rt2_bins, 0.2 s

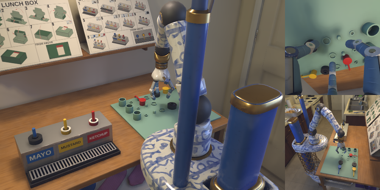R 449 -137 116, 0 1 -100, 76 66 1, 66, tips 0 -41 146, 36 20 147, -35 20 147. Base. Camera -550 630 790, 73 -49 -47, -54 -84 2

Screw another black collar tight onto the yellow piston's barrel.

0 131 92 118 129 129 152 137 128 128 128 128 128 128 128 128 128 128 128 128
